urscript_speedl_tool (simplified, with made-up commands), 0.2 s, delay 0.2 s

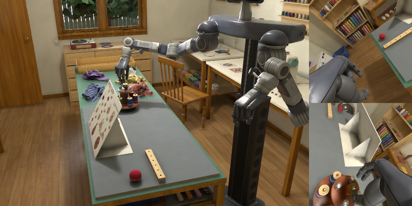R -204 617 1844, 0 100 0, -38 0 -92, 38, tips 15 20 124, 24 73 125, 6 73 125, -10 40 66, -22 39 59. L 333 525 1026, 0 100 0, 94 0 35, 19, tips 15 -23 124, 15 -70 125, 7 -43 74, -10 -40 66, -21 -39 59. Base. Camera 841, -1 39 92, 100 2 0

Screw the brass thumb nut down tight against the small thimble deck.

right: speedl(in_tool([-0.001, -0.001, 0.069, 0.00, 0.00, 0.00]), a=5)
right: rq_move(162)
right: set_thumb([0.000, -0.008, 0.000])
right: set_index([0.000, 0.007, 0.000])
right: set_middle([0.000, 0.000, 0.000])
right: set_ring([0.000, 0.000, 0.000])
right: set_little([0.000, 0.000, 0.000])
left: speedl(in_tool([0.000, 0.000, 0.000, 0.00, 0.00, 0.00]), a=5)
left: rq_move(204)
left: set_thumb([0.000, 0.000, 0.000])
left: set_index([0.000, 0.000, 0.000])
left: set_middle([0.000, 0.000, 0.000])
left: set_ring([0.000, 0.000, 0.000])
left: set_little([0.000, 0.000, 0.000])
set_base([0.000, 0.000, 0.00])
